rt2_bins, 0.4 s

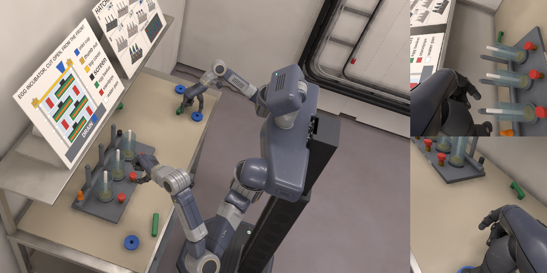R 407 -278 937, -13 28 -95, 85 53 4, 48, tips 15 4 125, 15 90 125, 7 43 74, -10 40 66, -22 39 60. L 461 271 1113, 57 11 -81, -44 88 -18, 25, tips 14 -19 124, 15 -75 126, 7 -44 74, -10 -40 66, -21 -39 60. Base. Camera 185 1097 2344, 6 -66 -75, -94 -28 17

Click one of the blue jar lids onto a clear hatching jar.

0 111 99 115 119 124 144 128 128 128 128 128 128 128 128 128 128 128 128 128 128 128 128 128 128 128 128 128 128 191 128 128 128 128 128 128 128 128 128 128 128 128 128 128 128 128 128 128
